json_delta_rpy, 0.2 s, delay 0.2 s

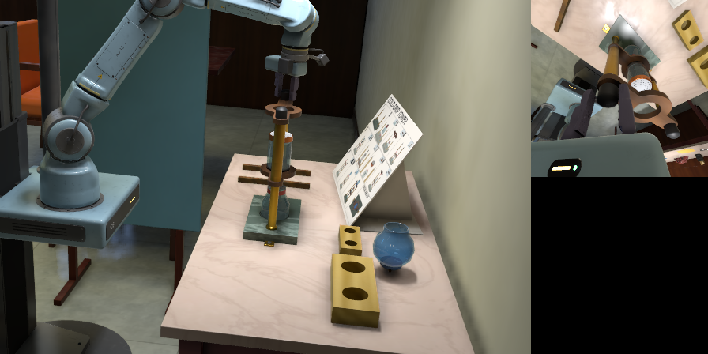R 594 105 315, 0 0 -100, 82 -58 0, 36. Camera 670 -1548 702, -7 94 -35, 99 10 7

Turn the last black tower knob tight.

{"arm": {"position": {"x": -0.5, "y": 6.5, "z": 0.7}, "rotation": {"roll": 0.0, "pitch": 0.1, "yaw": 24.4}}}
